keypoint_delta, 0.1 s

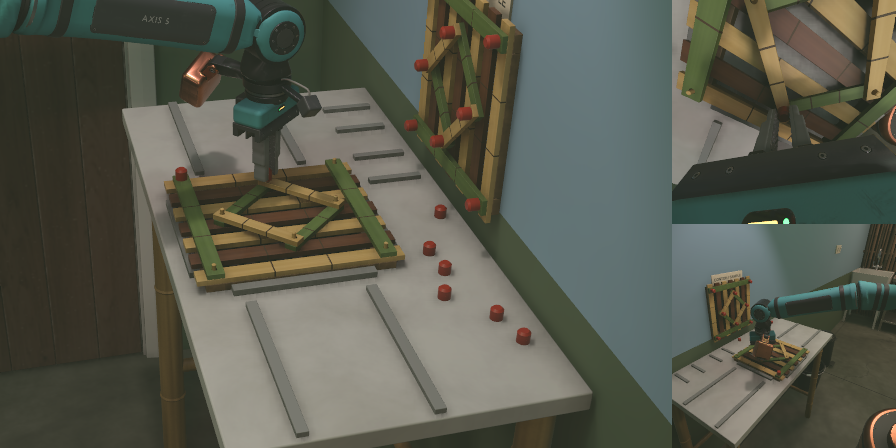R -73 800 1472, 0 100 0, -48 0 -88, 17. Camera 853, 2 52 85, 100 -4 0

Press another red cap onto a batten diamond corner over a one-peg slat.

R500500500506499512493499488
